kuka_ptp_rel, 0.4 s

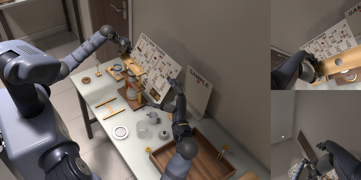R joints 28 31 -5 116 108 -50 28, 469 -97 571, -24 97 -6, 87 24 43, 96, tips 15 -12 123, 21 106 124, 4 106 125, -13 107 122, -28 104 102. L joints 37 41 -7 86 33 -84 15, 618 450 305, 0 0 -100, -97 -24 0, 18, tips 19 -29 124, 24 -64 125, 6 -61 125, -10 -43 56, -22 -42 51. Torso joints 830. Base. Camera 70 -591 1251, 35 59 -73, 86 -51 0

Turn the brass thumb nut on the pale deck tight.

L: PTP_REL {A1 0.78, A2 1.61, A3 0.55, A4 -3.44, A5 9.82, A6 2.48, A7 -14.45}
L: GRIP(2.6)
L: SET_thumb({thumb_x -2.6, thumb_y 0.5, thumb_z 0.8})
